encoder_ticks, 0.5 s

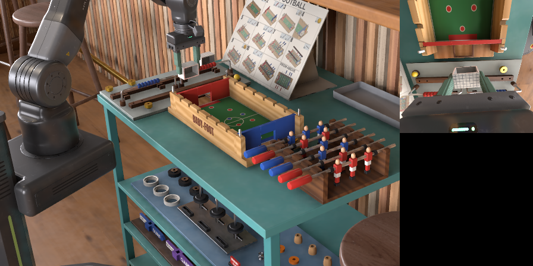R joints -4 45 83 0 52 110, 587 -30 121, 0 1 -100, -96 28 0, 55. Torso joints 423. Base. Camera -849 -1341 897, 66 59 -46, 64 -77 -7
2005,2557,2989,2053,2645,3296,55,423,0,0,2048

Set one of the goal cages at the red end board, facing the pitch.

2059,2559,2998,2043,2633,3282,49,423,0,0,2048
